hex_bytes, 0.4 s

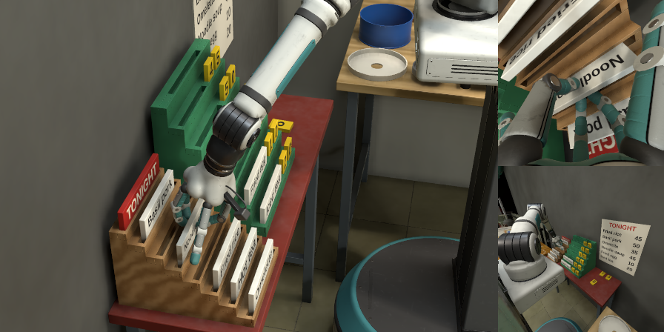R -123 1035 1278, -36 93 9, -90 -38 23, 18, tips 0 -16 147, 111 -36 131, 11 14 147, -10 14 147, -113 -37 129. Base. Camera 1191, -1 58 82, 100 1 0

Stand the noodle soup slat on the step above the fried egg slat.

8008097E4800800800FFF8008247FC8008008007F97EB7FA8167E97F3800800800800800800
